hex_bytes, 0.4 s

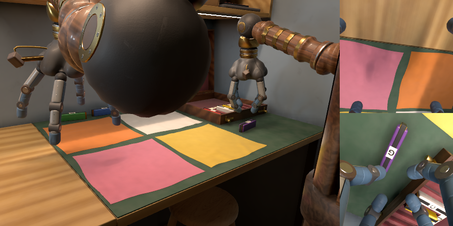R 293 247 975, 10 99 8, -45 -3 89, 54, tips 0 -37 179, 37 0 179, 0 37 179, -37 0 179. L -233 196 624, -8 99 11, -99 -8 -7, 195, tips 0 110 179, 110 0 179, 0 -110 179, -110 0 179. Base. Camera 324, 1 28 96, 100 -3 0

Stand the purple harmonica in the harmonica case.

8986FB7F08A67C8AF7B98800800800800800800800800800800800800800800800800800800000800800800800800800800800800800800800800800800
